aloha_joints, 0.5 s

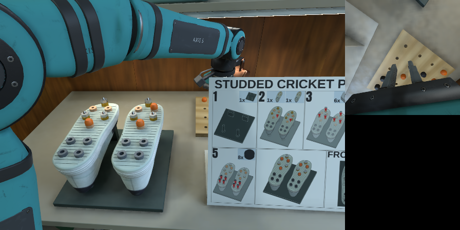R joints 51 9 98 2 71 8, 495 -531 78, 4 -1 -100, 86 50 3, 31. Base. Camera -83 -265 478, 82 -15 -55, -21 -98 -5
[0.895, 0.158, 1.708, 0.032, 1.240, 0.139, 0.28, 0.000, 0.000, 0.000]

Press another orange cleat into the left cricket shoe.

[0.915, 0.292, 1.572, 0.002, 1.271, 0.176, 0.28, 0.000, 0.000, 0.000]
